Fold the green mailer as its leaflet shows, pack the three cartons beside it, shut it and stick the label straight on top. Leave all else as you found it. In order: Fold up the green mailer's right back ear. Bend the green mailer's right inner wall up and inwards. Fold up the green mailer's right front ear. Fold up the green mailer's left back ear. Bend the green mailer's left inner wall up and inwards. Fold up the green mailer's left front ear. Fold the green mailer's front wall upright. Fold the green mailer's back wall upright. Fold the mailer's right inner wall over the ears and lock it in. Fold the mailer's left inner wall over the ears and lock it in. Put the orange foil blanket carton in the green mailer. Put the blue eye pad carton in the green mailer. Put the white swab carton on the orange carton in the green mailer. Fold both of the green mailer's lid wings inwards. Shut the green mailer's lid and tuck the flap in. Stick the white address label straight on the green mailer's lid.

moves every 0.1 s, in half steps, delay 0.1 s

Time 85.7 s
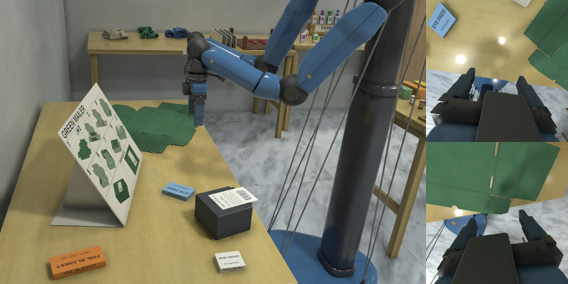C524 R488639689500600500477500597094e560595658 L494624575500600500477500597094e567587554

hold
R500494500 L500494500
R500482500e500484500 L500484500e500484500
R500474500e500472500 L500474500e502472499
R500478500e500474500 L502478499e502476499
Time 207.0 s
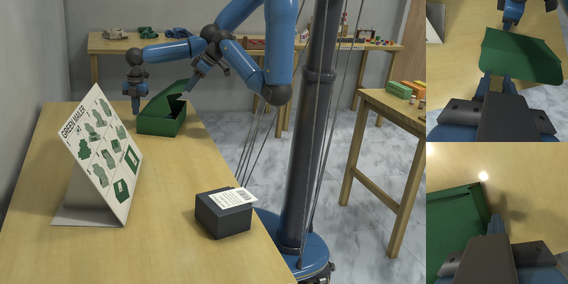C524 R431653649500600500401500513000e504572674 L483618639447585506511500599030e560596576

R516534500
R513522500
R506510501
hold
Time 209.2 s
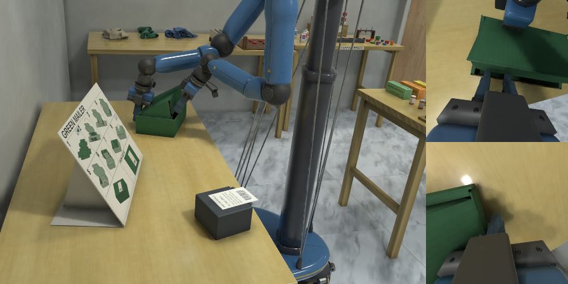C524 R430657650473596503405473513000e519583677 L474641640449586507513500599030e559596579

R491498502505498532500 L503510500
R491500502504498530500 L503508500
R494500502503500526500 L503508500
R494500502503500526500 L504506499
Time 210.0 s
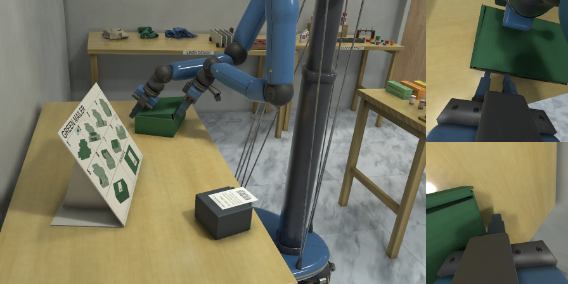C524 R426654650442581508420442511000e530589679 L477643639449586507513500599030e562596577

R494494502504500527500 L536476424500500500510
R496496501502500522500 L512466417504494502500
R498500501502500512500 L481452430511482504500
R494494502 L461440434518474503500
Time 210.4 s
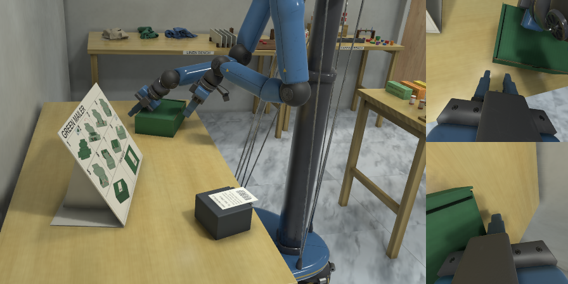C524 R424652651429570509431428510000e535591681 L483636623448585508510497599040e576591569

R487480503 L451430421522468505500
R487456503497498500500 L450424411525466508500
R497438503494496492500 L457422406525466508500
R516432516491494486500 L461424402525466508500
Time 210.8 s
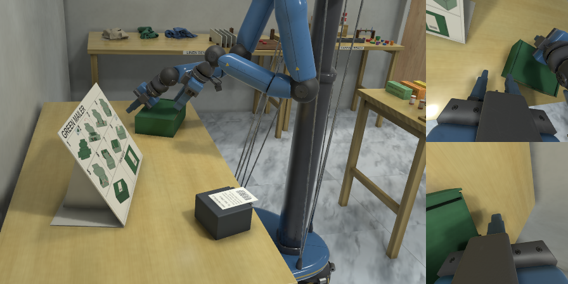C524 R422647651429570508431428510000e535591681 L473623607444582510490481598040e581591578

R533434537489494483500 L464426400524464507500
R548450559486494480500 L469432396524464507500
R560470573486492480500 L474436392525466505500
R565484579486492480500 L483440387525466505500
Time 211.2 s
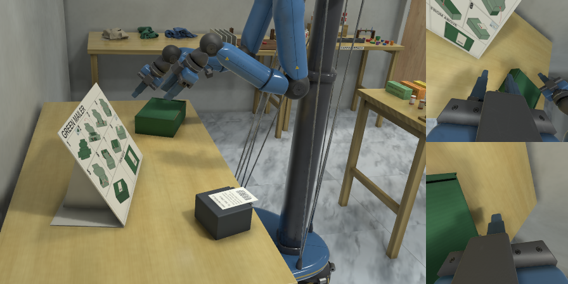C524 R429633659438578499422438512000e541594687 L466606585437577509466462586040e575594592

R565486579488492479500 L492446383524464507500
R566486578488492479500 L501452378526464507500
R568486579488494479500 L508458377526464507500
R559488568488494482500 L515464376525464505500
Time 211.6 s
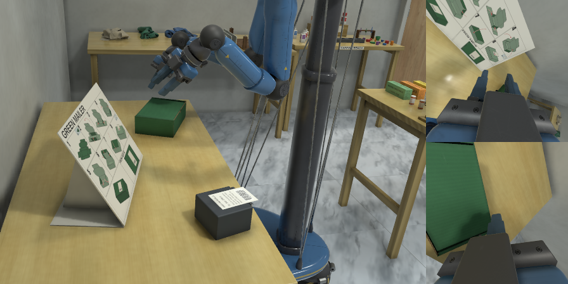C524 R444629676451586487413452512000e550596693 L464594559431572507449444565040e558596593

R545492551491496486500 L522472379525466505500
R527496532495498491500 L529478378525466505500
R510500512 L536484377525464505500
L545492378525464505500
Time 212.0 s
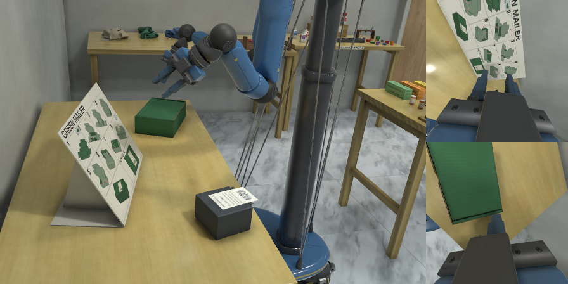C524 R454627688460589478408462512000e554596695 L470586528426567501437430534040e546596579

R500500500502500499500 L552498380525464505500
L557502383526464507500
L561508388526466507500
L565512390525466505500
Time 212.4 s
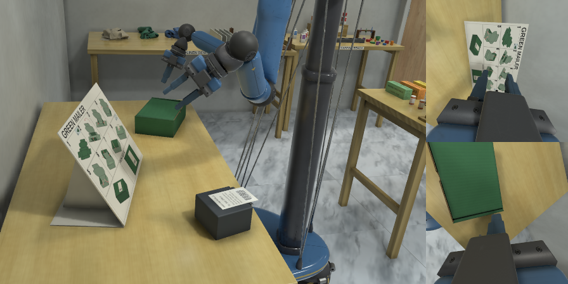C524 R454627688461590479408463512000e554596695 L480586505423564495436423506040e545595570

L568516390527464504500
L559516408524468504500
L547514431517476504500
L528508459510486502500
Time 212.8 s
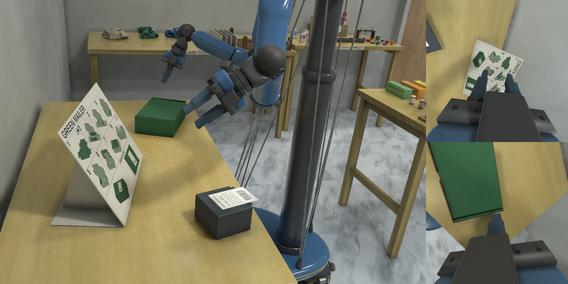C524 R454627688461590479408463512000e554596695 L494588482423562488442423475040e547592558

L509502485
L499500498
hold
hold
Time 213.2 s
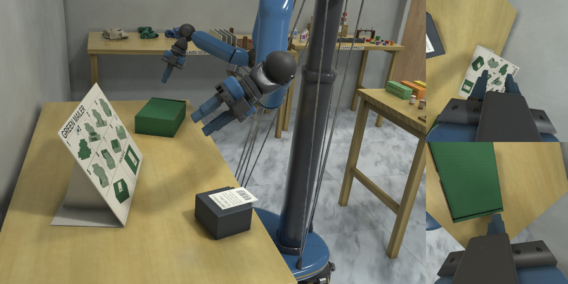C524 R454627688461590479408463512000e554596695 L498590476423562486444423468040e548591555

hold
B499499500
B492495500
B479489500
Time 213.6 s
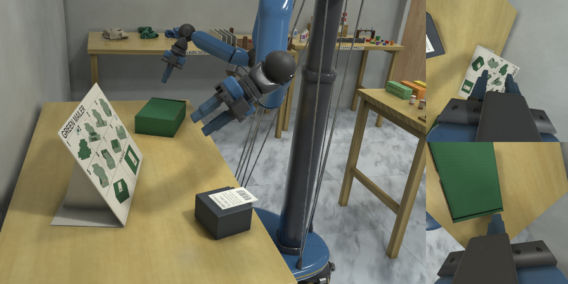C524 R454627688461590479408463512000e555596696 L498590476423562486444423468040e550591556

B467483500
B459479499
B456477499
B458478500
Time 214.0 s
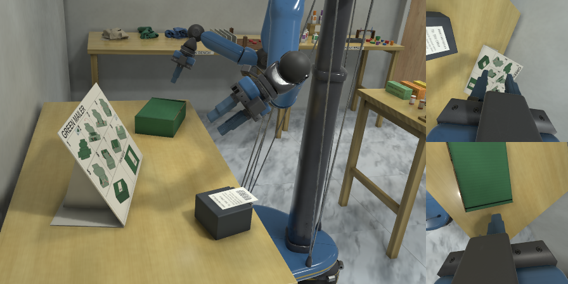C524 R467627693461590479408463512000e568596701 L510590482423562486444424468040e562591560

B465481500
B475487500
B488494500
hold
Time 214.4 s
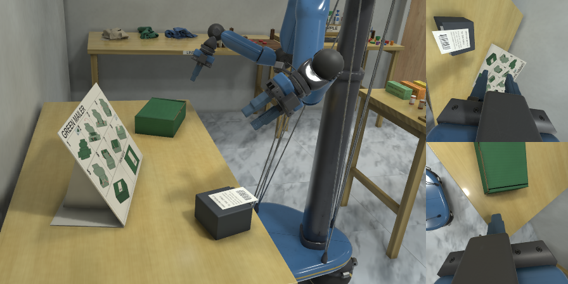C524 R486627700460589479408462512000e585596707 L529589489423562486444423469040e579591567

hold
hold
hold
hold
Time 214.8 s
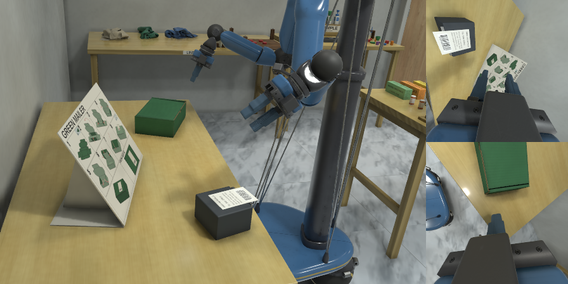C524 R485627700461590479408463512000e585596708 L528590488423562486444423468040e579591567

hold
hold
hold
L509540508
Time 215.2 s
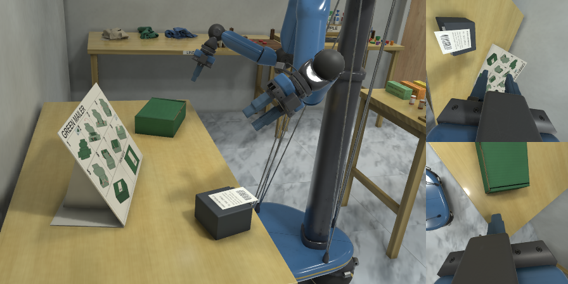C524 R486627700461590479408462512000e585596708 L529589489423562486444423469040e580591567

L524578519
L534604529
L538616534
L538624534
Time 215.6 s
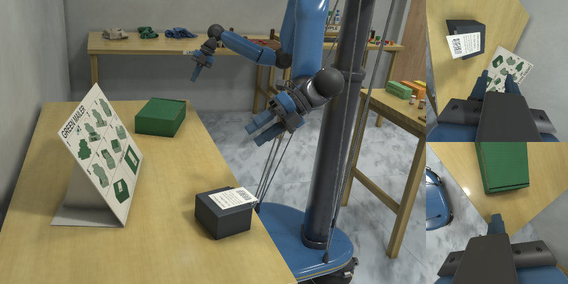C524 R485627700461590479408463512000e585596708 L534608493423562486444423469040e582595580

L537620532
L529598526
L520570518
L513536510
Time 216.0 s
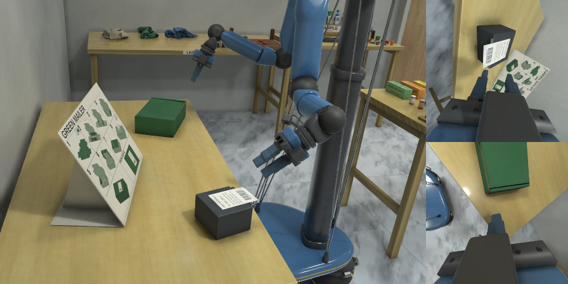C524 R485627700461590479408463512000e585596708 L541632499422562486444423469040e583596588

L505510503
hold
hold
hold
